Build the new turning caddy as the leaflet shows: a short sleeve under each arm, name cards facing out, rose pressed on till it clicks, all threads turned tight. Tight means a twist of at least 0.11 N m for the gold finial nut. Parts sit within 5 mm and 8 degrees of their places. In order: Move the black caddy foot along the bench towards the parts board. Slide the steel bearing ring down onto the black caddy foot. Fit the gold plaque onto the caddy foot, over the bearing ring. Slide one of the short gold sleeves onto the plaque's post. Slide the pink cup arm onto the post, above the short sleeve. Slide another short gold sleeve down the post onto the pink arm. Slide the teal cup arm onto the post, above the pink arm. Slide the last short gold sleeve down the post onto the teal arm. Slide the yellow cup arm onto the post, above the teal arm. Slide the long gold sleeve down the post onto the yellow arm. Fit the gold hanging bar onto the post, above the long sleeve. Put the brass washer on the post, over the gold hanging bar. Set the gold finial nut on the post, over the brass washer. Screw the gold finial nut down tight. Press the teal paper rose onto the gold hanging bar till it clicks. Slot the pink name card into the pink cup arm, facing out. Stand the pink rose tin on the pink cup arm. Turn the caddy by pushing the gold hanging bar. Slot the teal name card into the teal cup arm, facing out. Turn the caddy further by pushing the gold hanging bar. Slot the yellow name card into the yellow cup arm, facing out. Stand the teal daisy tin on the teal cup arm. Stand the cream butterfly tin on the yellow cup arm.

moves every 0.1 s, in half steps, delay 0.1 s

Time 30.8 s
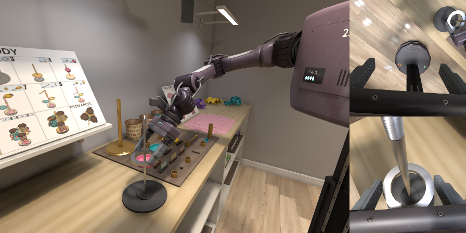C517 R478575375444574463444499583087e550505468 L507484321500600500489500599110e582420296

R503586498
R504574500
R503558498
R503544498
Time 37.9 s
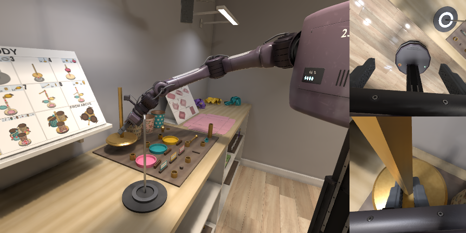C517 R438583452433574494490499600016e554502472 L507484321500600500489500599110e582420296

R561420453500484500500
R559420454500482500500
R561422453499482498500
R561420453499484498500
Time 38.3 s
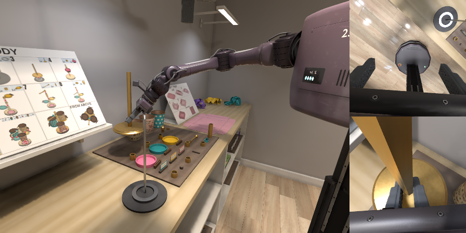C517 R451565443434574486479499598016e565495482 L507484321500600500489500599110e582420296

R561420453500484500500
R561420453500484500500
R562422455500484500500
R561422453500484500500
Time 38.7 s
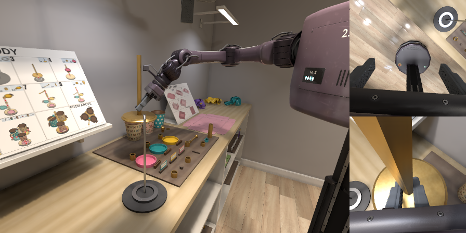C517 R462550435436574479468499595016e573490487 L507484321500600500489500599110e582420296

R560420451499482498500
R556422449499482498500
R541432439500486500500
R520446431500488500500e465486484
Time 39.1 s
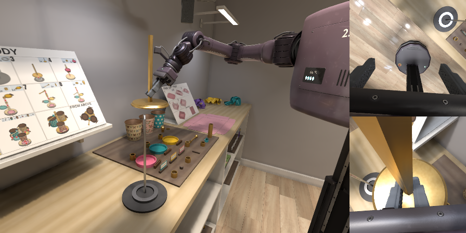C517 R477531423440574470455499589016e578486489 L507484321500600500489500599110e582420297

R491466422499490498500e439488471
R463488417e420492459
R450504423500498500500
R451506432
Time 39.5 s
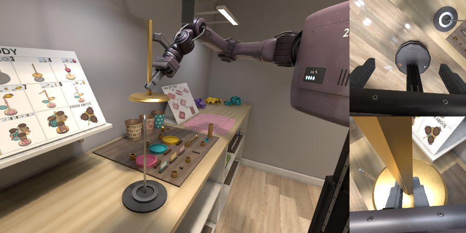C517 R475524407443575466449500586016e566484483 L507484321500600500489500599110e581420296

R463506450
R479502468
R494500485
R501498495
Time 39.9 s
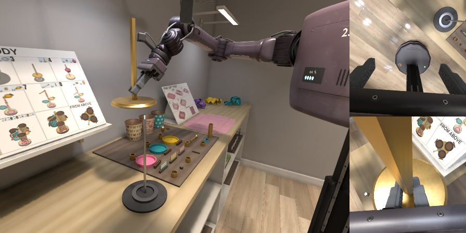C517 R466526396443575466449500586016e554484475 L507484321500600500489500599110e582420296

hold
hold
hold
R509498488
